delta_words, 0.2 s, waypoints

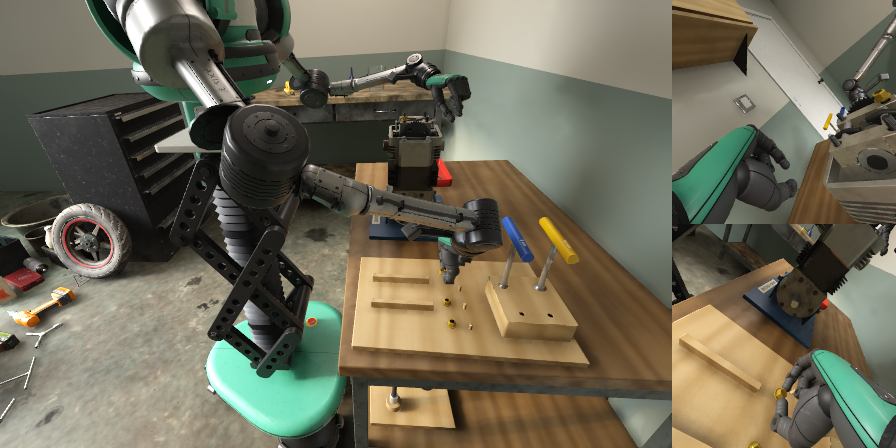R 205 447 520, 1 100 4, 14 -4 99, 3, tips 18 33 106, 18 58 108, 7 44 71, -10 40 63, -22 40 57. L 303 198 868, 26 81 -53, -31 59 75, 6, tips 15 -32 124, 15 -62 125, 6 -44 74, -10 -40 66, -22 -39 60. Base. Camera 1242, -3 51 86, 100 6 0

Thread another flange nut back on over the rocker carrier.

R right 4 up 16 away 11 close 2t500501499i500498499m500500500r500500500l500500500 L right 0t500500500i500499500m500500499r500500500l500500500
